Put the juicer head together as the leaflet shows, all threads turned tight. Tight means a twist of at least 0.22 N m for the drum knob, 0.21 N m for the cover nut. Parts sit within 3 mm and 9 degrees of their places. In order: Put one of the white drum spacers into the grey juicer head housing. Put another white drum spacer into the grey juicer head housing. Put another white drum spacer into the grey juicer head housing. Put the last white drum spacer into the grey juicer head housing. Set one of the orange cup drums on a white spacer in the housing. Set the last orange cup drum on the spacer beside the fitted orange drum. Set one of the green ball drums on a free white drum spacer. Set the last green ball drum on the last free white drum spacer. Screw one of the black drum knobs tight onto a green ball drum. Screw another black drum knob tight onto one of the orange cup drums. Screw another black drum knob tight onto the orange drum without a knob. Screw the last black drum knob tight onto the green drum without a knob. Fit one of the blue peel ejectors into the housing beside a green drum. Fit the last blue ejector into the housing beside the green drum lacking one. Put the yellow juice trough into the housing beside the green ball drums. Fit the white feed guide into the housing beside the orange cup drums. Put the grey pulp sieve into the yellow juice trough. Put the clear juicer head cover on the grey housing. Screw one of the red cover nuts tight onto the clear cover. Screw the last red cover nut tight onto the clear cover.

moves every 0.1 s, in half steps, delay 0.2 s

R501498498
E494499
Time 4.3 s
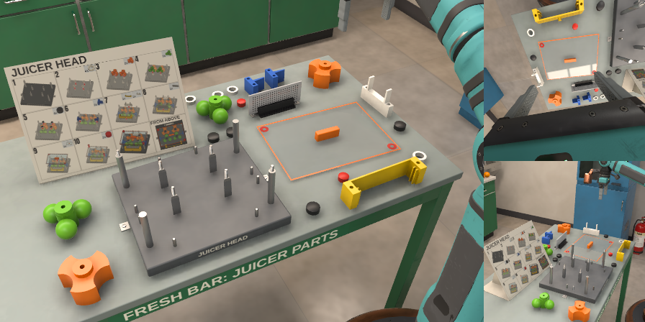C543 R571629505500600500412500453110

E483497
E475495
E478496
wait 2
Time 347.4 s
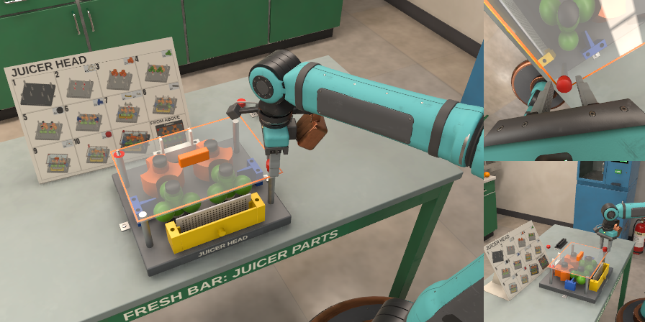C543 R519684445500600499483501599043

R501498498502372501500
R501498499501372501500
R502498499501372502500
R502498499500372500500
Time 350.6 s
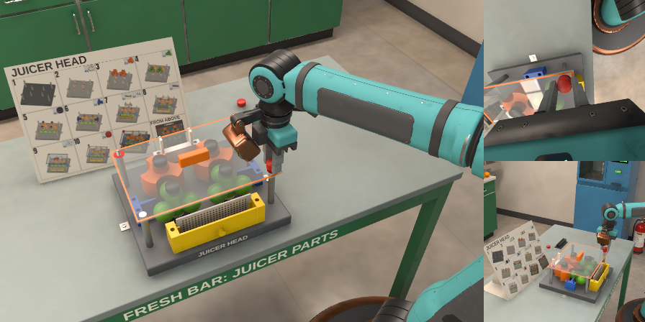C543 R518684445500600500537500407027

R502498498498630500500
R501498498500630498500
R502498499499628498500
R502498499500628500500
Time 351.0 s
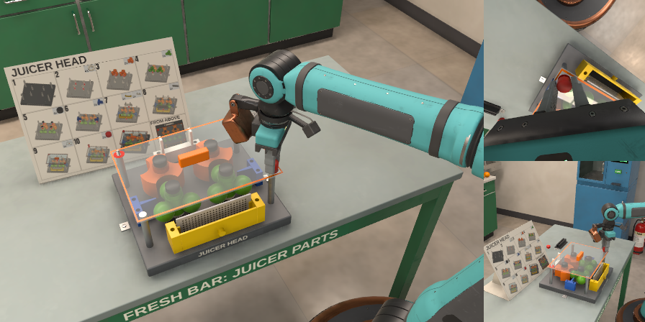C543 R518684444500600500457500410027

R501498499500628500500
R503498499500628500500
R503498499500628500500
R502498498500630500500
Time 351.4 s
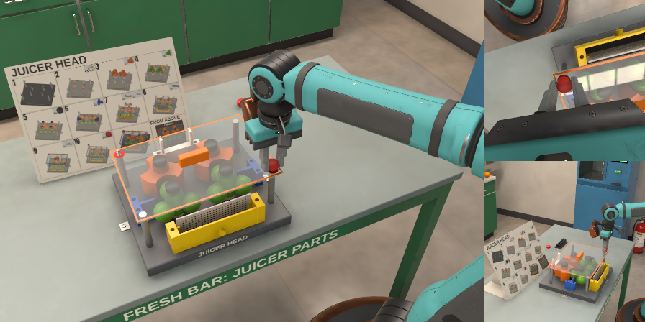C543 R518684444500600500405500469027

R502498500500630500500
R502498499500628500500
R502498499500628500500
R502498499500628500500
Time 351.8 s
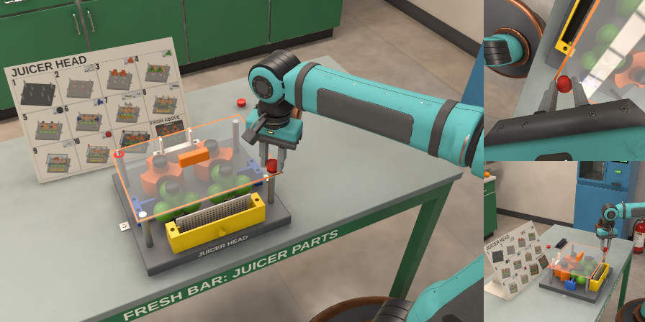C543 R518684444500600500412500548027

R503498500500630500500
R503498499500628500500
R502498499500616500500
R502498498500574500500
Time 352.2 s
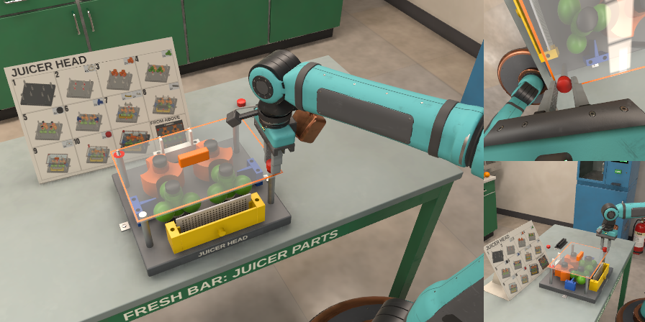C543 R518684444500600500474500597027

R502498498500534498500
hold
hold
hold
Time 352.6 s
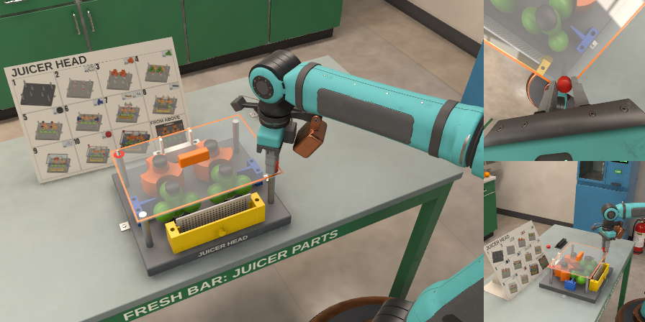C543 R518684445500600500527500596027

R504498499500454500516
R504498499500408500500
R502498500500378500500
R500498498500372500500
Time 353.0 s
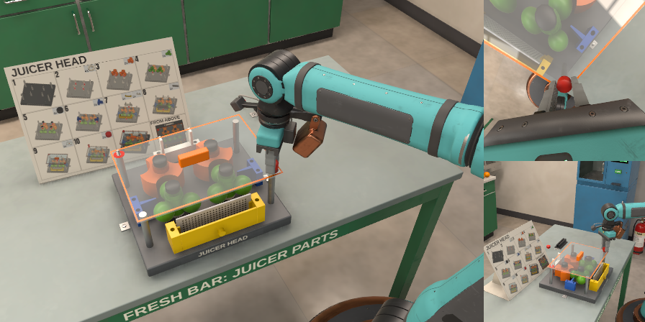C543 R518684445500600499521501598035

R500498498500372500500
R501498498501372503500
R501498498501372503500
R501498499501372501500
